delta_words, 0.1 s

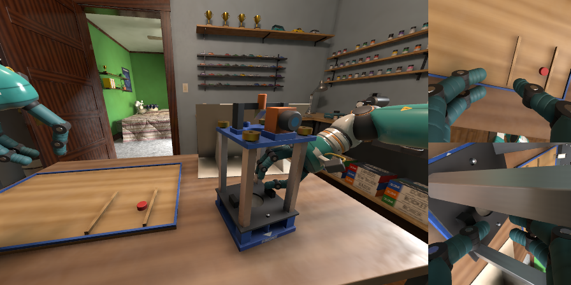R 127 186 307, -81 58 4, -58 -81 3, 22, tips 0 -20 146, 12 19 146, -12 19 146. L -331 97 257, 2 96 28, 93 -12 34, 31, tips 0 24 146, 12 -23 147, -12 -23 147. Base. Head 19 17. Camera 284, 0 30 96, 100 0 0

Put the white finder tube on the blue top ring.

R down 1 open 3t500498501i500500500m500500500 L left 47 down 16 near 22 tipnear 4 tipleft 1 open 1t500500500i500500500m500500500 B500500500
